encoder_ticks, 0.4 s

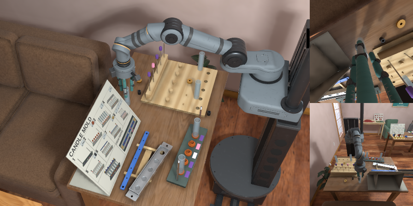R joints -11 1 62 61 -18 66 -22, 692 118 105, 1 1 -100, 23 -97 0, 43. Torso joints 795. Base. Camera 241 1234 1498, 16 -60 -78, -97 -25 -1
1917,2064,2751,2744,1845,2804,1803,43,795,0,0,2048

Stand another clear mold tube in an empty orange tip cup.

1917,2064,2752,2746,1847,2801,1804,19,795,0,0,2048
